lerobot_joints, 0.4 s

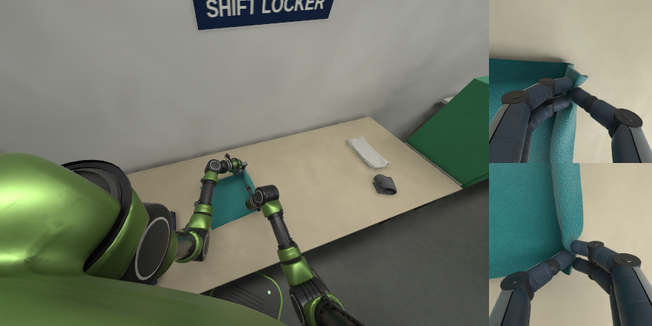R joints -40 8 95 20 -87 74, 478 107 880, 51 1 -86, 67 -64 39, 0, tips 0 -6 142, 12 9 145, -12 8 145. L joints 18 5 87 65 -57 96, 631 259 881, 49 -20 -85, 61 -62 50, 0, tips 0 8 142, 12 -7 144, -12 -7 144. Torso joints 688. Base. Head 22 52. Camera 103 29 1687, 57 23 -79, 37 -93 0
{"right_j1.pos": -40.4, "right_j2.pos": 7.8, "right_j3.pos": 94.5, "right_j4.pos": 19.9, "right_j5.pos": -87.3, "right_j6.pos": 74.4, "right_grip.pos": 0, "right_thumb_x.pos": 0.0, "right_thumb_y.pos": -6.3, "right_thumb_z.pos": 142.5, "right_index_x.pos": 11.5, "right_index_y.pos": 8.7, "right_index_z.pos": 144.8, "right_middle_x.pos": -11.5, "right_middle_y.pos": 8.4, "right_middle_z.pos": 144.7, "left_j1.pos": 17.6, "left_j2.pos": 5.5, "left_j3.pos": 87.0, "left_j4.pos": 64.9, "left_j5.pos": -56.7, "left_j6.pos": 95.7, "left_grip.pos": 0, "left_thumb_x.pos": 0.0, "left_thumb_y.pos": 7.9, "left_thumb_z.pos": 142.5, "left_index_x.pos": 11.5, "left_index_y.pos": -7.2, "left_index_z.pos": 144.3, "left_middle_x.pos": -11.5, "left_middle_y.pos": -7.3, "left_middle_z.pos": 144.1, "t1.pos": 687.8, "forward.pos": 0.0, "left.pos": 0.0, "turn_left.pos": 0.0, "pan.pos": 22.0, "tilt.pos": 52.1}

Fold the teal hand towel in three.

{"right_j1.pos": -52.1, "right_j2.pos": 7.9, "right_j3.pos": 89.8, "right_j4.pos": 7.8, "right_j5.pos": -81.1, "right_j6.pos": 82.9, "right_grip.pos": 0, "right_thumb_x.pos": 0.0, "right_thumb_y.pos": 1.8, "right_thumb_z.pos": 138.7, "right_index_x.pos": 11.5, "right_index_y.pos": 2.1, "right_index_z.pos": 142.2, "right_middle_x.pos": -11.5, "right_middle_y.pos": 1.7, "right_middle_z.pos": 142.2, "left_j1.pos": 28.9, "left_j2.pos": 2.5, "left_j3.pos": 79.2, "left_j4.pos": 86.9, "left_j5.pos": -64.7, "left_j6.pos": 76.2, "left_grip.pos": 0, "left_thumb_x.pos": 0.0, "left_thumb_y.pos": -0.1, "left_thumb_z.pos": 138.5, "left_index_x.pos": 11.5, "left_index_y.pos": -2.1, "left_index_z.pos": 142.1, "left_middle_x.pos": -11.5, "left_middle_y.pos": -1.1, "left_middle_z.pos": 141.7, "t1.pos": 687.8, "forward.pos": 0.0, "left.pos": -0.1, "turn_left.pos": 0.0, "pan.pos": 22.0, "tilt.pos": 52.0}
